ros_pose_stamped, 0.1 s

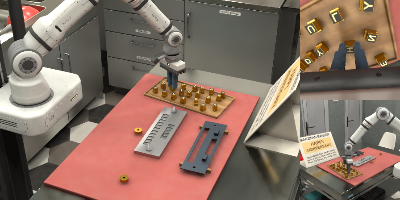R 468 410 915, 1 0 -100, -89 45 -1, 15. Base. Camera 1153 -1273 1982, -36 77 -53, 91 41 -2
pose: {position: {x: 0.4677, y: 0.4105, z: 0.9152}, orientation: {x: -0.524, y: 0.851, z: -0.002, w: 0.003}}
gripper: {position: 0.0152}
base: {forward: 0.0000, left: 0.0000, turn_left: 0.000}

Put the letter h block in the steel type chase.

pose: {position: {x: 0.4679, y: 0.4106, z: 0.9329}, orientation: {x: -0.524, y: 0.851, z: -0.002, w: 0.004}}
gripper: {position: 0.0097}
